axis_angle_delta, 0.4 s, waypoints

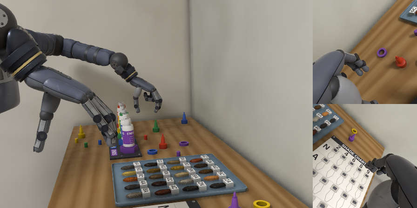R 406 -315 238, 0 0 -100, 96 30 0, 96, tips 15 -12 123, 21 106 124, 4 106 125, -13 107 122, -28 104 102. L 476 439 139, 0 0 -100, -100 5 0, 57, tips 14 -11 125, 24 -82 125, 6 -83 126, -10 -40 66, -22 -39 59. Base. Camera 573 -849 395, -5 98 -18, 100 4 -5

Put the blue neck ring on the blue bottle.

right position: 0.0 0.0 0.0
left position: 2.0 -12.0 -5.8; rotation: -0.01 0.00 -1.00 26.4; gripper: 5.6; thumb: 0.0 0.0 0.0; index: 0.0 0.0 0.0; middle: 0.0 0.0 0.0; ring: 0.0 0.0 0.0; little: 0.0 0.0 0.0
